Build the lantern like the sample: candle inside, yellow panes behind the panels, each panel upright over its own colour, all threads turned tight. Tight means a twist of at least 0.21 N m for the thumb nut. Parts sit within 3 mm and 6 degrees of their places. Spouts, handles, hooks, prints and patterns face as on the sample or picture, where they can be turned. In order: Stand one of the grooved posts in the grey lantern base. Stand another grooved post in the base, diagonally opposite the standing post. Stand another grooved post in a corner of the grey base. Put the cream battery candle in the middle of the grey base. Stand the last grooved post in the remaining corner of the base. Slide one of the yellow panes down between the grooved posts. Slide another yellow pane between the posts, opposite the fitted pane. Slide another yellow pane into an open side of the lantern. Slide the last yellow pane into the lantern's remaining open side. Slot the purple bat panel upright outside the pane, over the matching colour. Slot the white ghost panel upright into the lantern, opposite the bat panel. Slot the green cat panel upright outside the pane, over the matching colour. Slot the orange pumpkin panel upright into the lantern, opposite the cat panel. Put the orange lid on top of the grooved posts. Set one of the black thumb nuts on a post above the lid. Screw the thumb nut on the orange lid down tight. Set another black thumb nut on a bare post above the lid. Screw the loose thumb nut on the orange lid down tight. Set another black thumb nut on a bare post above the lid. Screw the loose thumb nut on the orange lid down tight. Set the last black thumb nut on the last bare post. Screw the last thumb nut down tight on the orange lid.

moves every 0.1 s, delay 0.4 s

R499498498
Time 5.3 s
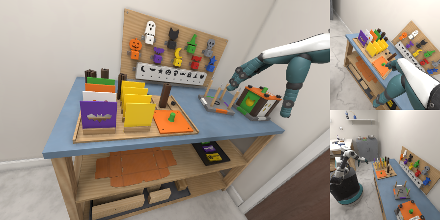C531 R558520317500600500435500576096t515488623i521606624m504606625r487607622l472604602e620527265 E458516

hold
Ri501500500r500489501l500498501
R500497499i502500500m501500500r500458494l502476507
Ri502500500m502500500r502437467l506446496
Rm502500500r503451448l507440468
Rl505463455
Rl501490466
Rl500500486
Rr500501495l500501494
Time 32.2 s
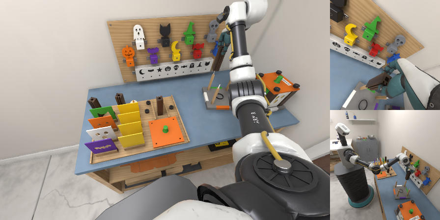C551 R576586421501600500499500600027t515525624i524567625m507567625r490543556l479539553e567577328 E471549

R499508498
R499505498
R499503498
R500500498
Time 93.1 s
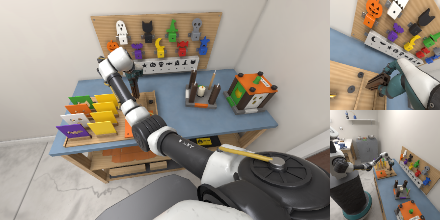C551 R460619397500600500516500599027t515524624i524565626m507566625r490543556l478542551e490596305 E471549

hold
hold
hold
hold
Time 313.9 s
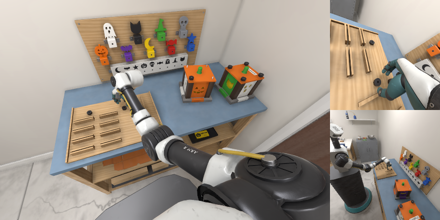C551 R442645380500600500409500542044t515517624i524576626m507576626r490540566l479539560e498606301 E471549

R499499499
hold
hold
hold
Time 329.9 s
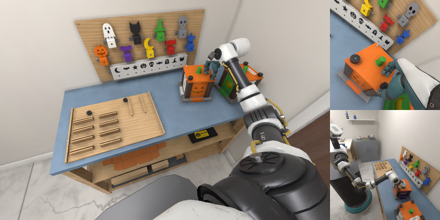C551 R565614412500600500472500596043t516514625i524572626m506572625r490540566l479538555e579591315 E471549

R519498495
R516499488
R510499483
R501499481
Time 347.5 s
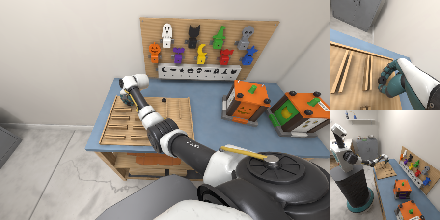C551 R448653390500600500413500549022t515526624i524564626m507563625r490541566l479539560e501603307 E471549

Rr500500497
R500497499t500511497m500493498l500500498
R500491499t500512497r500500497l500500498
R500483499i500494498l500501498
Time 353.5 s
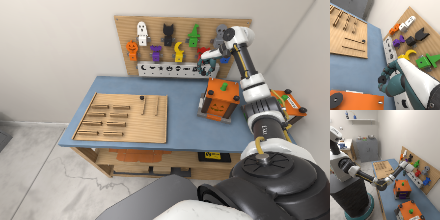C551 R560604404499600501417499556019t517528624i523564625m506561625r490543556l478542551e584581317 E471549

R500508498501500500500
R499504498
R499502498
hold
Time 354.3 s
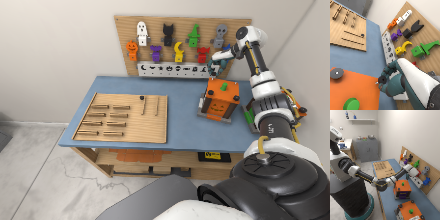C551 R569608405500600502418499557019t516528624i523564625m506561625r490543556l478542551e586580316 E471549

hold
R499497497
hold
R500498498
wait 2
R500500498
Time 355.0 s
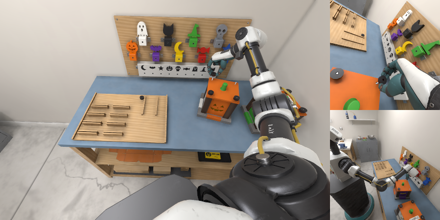C551 R569608405500600502418499557019t516528624i523564625m506561625r490543556l478542551e586580315 E471549

R501502498499500500500
R502503498
R501502498499500499500
R501502498
R500502498
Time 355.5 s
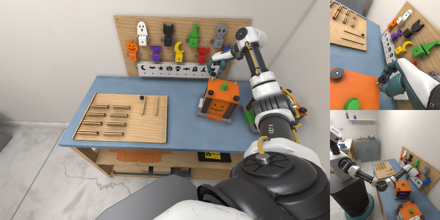C551 R570609405500600501418499557019t516528624i523564625m506561625r490543556l478542551e586580316 E471549

R500502498t499515496m500493498
R499503498
R499504498
R499504498
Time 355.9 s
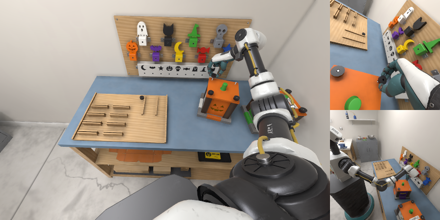C551 R570610405501600500418500557019t516528624i523564625m506561625r490543556l478542551e585581316 E471549

R500503498
R500502498
hold
R500500498
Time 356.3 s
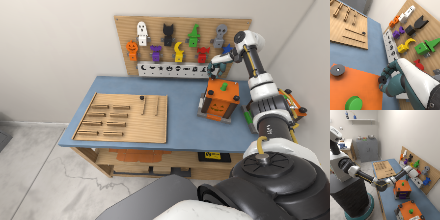C551 R570613405501600500418500557019t514529624i523564625m507562626r490543556l478542551e585582315 E471549

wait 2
R499498498
hold
Rt502515496m499492497
hold
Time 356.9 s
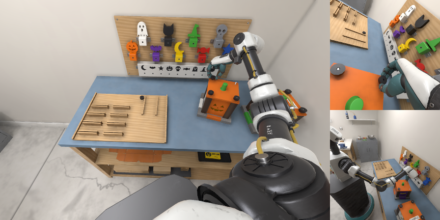C551 R570613405501600501418500557019t514529624i523564625m507562626r490543556l478542551e585582315 E471549

R499498498
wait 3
R500499498500495500500t502511497i500495499m500494497
R500500499500489500500t501504499i500498499m500498499
R500500499500486500500t500499500i500501500m500501500
R500500498500486500500t498497500i499503500m500503500
R500499498500491500500t498495500i500505500m500506500
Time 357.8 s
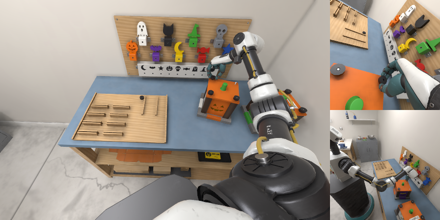C551 R570613405501600501416500555019t515529624i523564625m506561626r490543556l478542551e585582316 E471549

Rt499495500i500506500m500510500r500500503l501498502
R499497497t500498500i501503500m500506500r500499504l500499503
Ri500500501r500498507l501498506
Rt501501500r500499504
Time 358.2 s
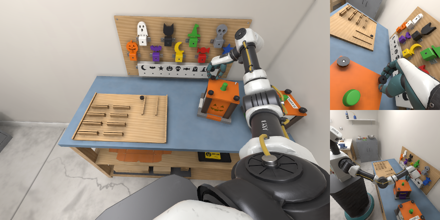C551 R571614405500600500408500539026t515525624i523567625m506565626r490543556l478542551e578580321 E471549

Rt501506500i500495500m500494500r500499506l501499505
R499498497500502500500i500494500
R499498497500506500500t500505500i500494500m500494500l500500502
R500498497501514500500t500499500i500494500m500494500
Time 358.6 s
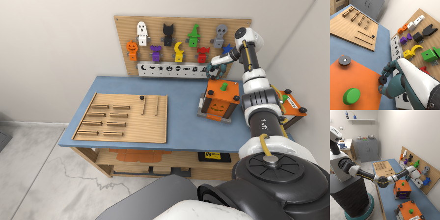C551 R570614405500600500408500539032t514523624i523570626m506571626r490541562l479539557e578580321 E471549

R500498497500523499500i500499500m500494500
R500498497500532500500t501501499i500497499m500499499
R500499498500538500500t501508499i499495499m500497498r500500499l500500499
R500499498501541500500t501513497i499492498m500494497r500500497l500500497
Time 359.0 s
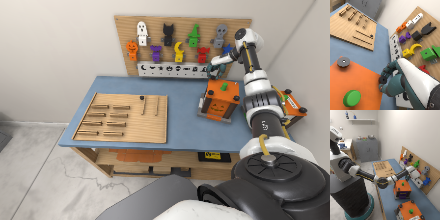C551 R570614404500600501412500548022t515527625i524565626m506563626r490540566l479539560e583581318 E471549

R499498498501542500500t502516496i499491497m500491496l501500497
R499498498500542500500r500500497
R499498499500545500500t503514496i498491497r500500497l501501497
R499498499500548500500
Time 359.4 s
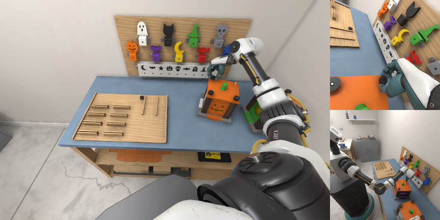C551 R570614404501600500447501585020t514528624i524564626m506563626r490540565l478539559e595582307 E471549

R499498499501549500500m499492497r500500497l500500498
R499498498500544499500r500500497l500500498
R499497498500527499500
Rr500501497l500501498
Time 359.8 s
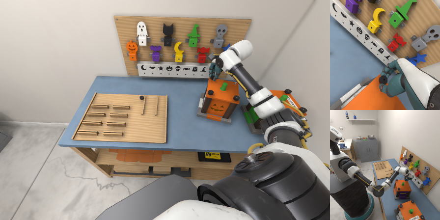C551 R570614404500600499507501600019t514529624i524563626m507563625r490540561l479540555e590591306 E471549

hold
hold
Rr499501499l500501499
hold
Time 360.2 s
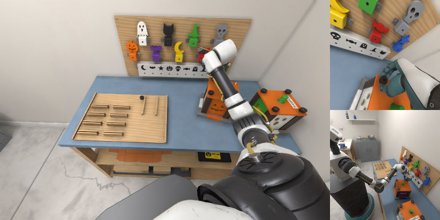C551 R570614404501600500547500589019t514529624i524563626m506563625r490540558l479540553e577599310 E471549

R499497499
Rr500502499
hold
hold
R499497499500495500500t502509498i499494498m500495498
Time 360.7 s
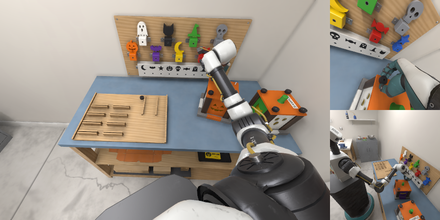C551 R570614404501600500546500589019t514529624i524563626m506563625r490542556l478542551e576599310 E471549

R499497499500487500500t500502500i500499500m500499500r500499500
R500497499500472500500t500499500i500502500m500502500
R500497498500458500500t500497500i500504500m500504500
R499498498500453500500t500494500i500508500m500508500r500500501l500500501
R499498498500454501500i500507500m500507500r500500503l500499504
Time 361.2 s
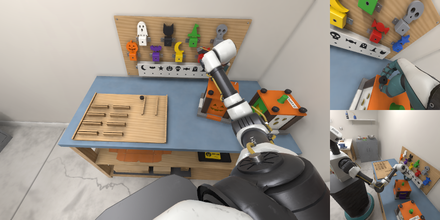C551 R570614404501600499542500591020t515528624i524563626m506563625r490543556l478542551e579598310 E471549

R499498499500456501500t500498500i500504500r500499503l500499503
R500497499500457501500r500498506l501498505
R500498500500459501500i500499500r500500504l500500503
R500499500501459500500r500500504l500500503
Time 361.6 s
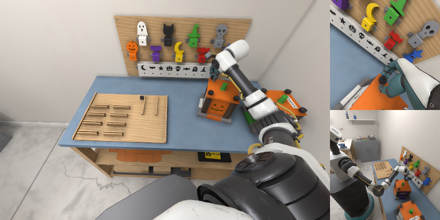C551 R570614404502600499486501599031t514523625i524570626m506569626r490542557l478542552e594585305 E471549

R499499499501460500500r500500502
R498498498500472500500r500500502
R497498497500488500500r500500502l501500501
R499498497
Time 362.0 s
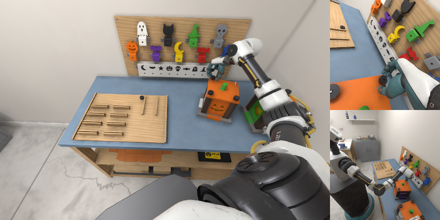C551 R570614404501600500432501574034t515522624i524572626m506572625r490541562l478540557e590582312 E471549

Rr500499501
Rr500499501l500499498
hold
hold
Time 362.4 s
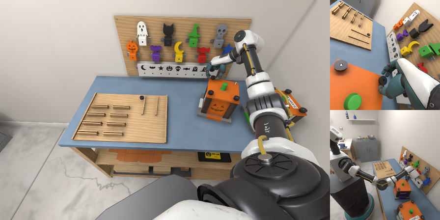C551 R570614404500600500412500548034t515522624i524571626m506572625r490541565l478540558e583581317 E471549

Rl501499498
hold
hold
Rl500499499
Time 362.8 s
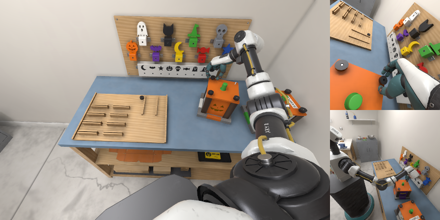C551 R570614404500600501413500549034t515522624i524571626m506572625r490540566l478539557e583581317 E471549

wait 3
R496499500
R491499501500499500500
R487499498
R485499493
R483499494
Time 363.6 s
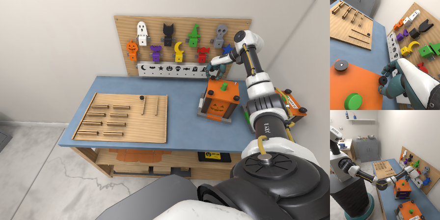C551 R570614405501600501413500549034t515522624i524571626m506572625r490540566l479538555e582582318 E471549

R482498499500500501500
R484498507
R489498513
R496498516t497508499
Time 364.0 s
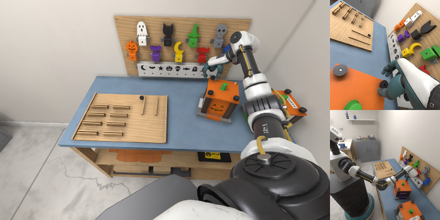C551 R565614404501600500412501548041t514516625i524571626m506572625r490540566l479538555e582584317 E471549

R503499516
R511500512
R516500505
R518499497
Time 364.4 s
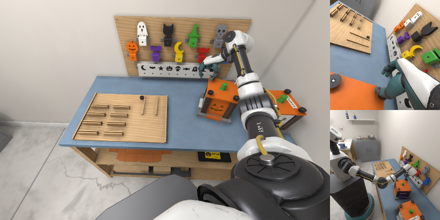C551 R561614408500600500413500548035t523521625i524571626m506572625r490540566l479538555e575583323 E471549

R517499490
R512499484
R505499480
R496498480
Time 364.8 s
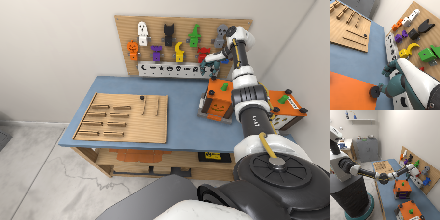C551 R565614411500600500412500548027t515530623i524571626m506572625r490540566l479538555e571579325 E471549

R489498483
R483498490
R481499497t504504500
R482499505
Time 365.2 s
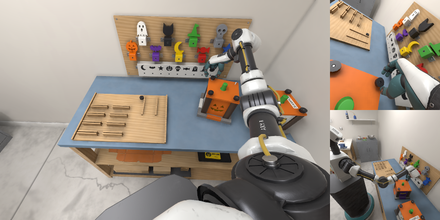C551 R568614406500600500412500548036t510521624i524571626m506572625r490540566l479538555e580582319 E471549

R487499511
R494499515
R501499516
R508498513
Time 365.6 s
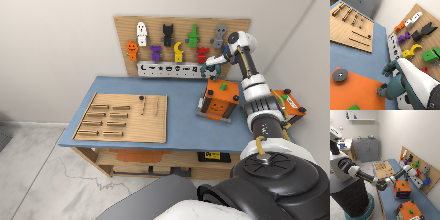C551 R562614405500600500412500548041t518515625i524571626m506572625r490540566l479538555e580584319 E471549

R514499508
R518499500
R517499493
R514499486
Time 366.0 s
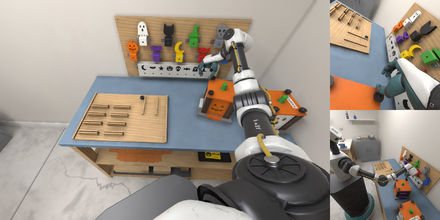C551 R562614411499600500413499548030t520526624i524571626m506572625r490540566l479538555e572581325 E471549

R508499482
R500498480
R492498482
R485498487
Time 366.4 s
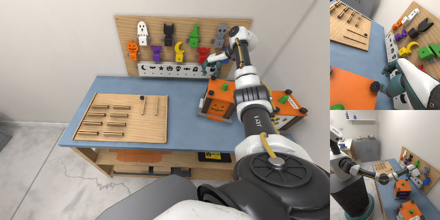C551 R568614410500600500412500548029t512528623i524571626m506572625r490540566l479538555e574579323 E471549

R481499493
R481499501
R484499508
R491498514
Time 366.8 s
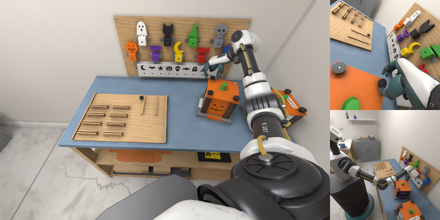C551 R566614404501600501412500548039t511517625i524571626m506572625r490540566l479538555e581583317 E471549

R498499516
R506499515
R512499511
R516499503
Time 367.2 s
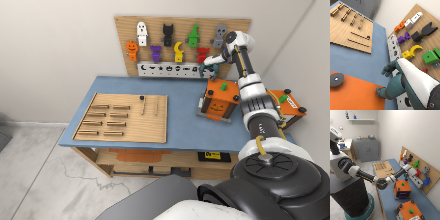C551 R561614407500600500412500548039t522517625i524571626m506572625r490540566l479538555e576584321 E471549

R518499496
R516499488
R511498483
R503498481
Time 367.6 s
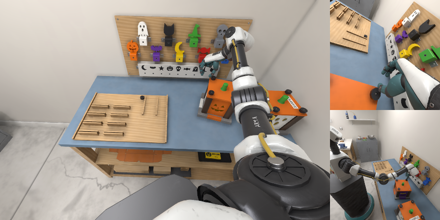C551 R564614411500600500412500548028t516528624i524571626m506572625r490540566l479538555e571579325 E471549

R495498481
R487499484
R482499490
R481499499
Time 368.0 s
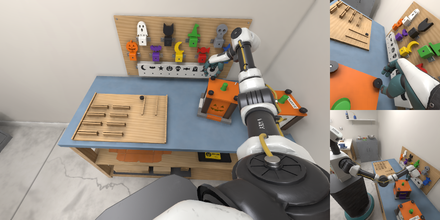C551 R568614407500600501412500548033t510523624i524571626m506572625r490540566l479538555e578581320 E471549

R483498506
R488498512
R494499516
R503499516
